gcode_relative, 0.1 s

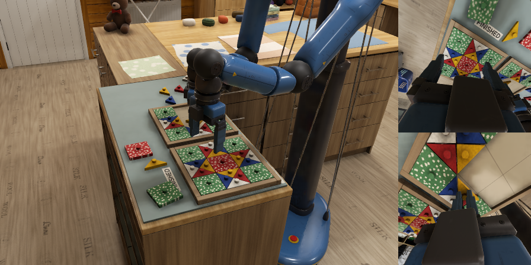R 459 -136 946, 0 0 -100, -78 -62 0, 12. L 632 118 1052, 0 0 -100, 0 -100 0, 94. Base. Camera 1186 752 1610, -54 -65 -54, -77 63 2

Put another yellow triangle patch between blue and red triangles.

T1 G91 G1 X0.7 Y-0.2 Z-5.5 A0.0 B0.0 C0.0 S0.5
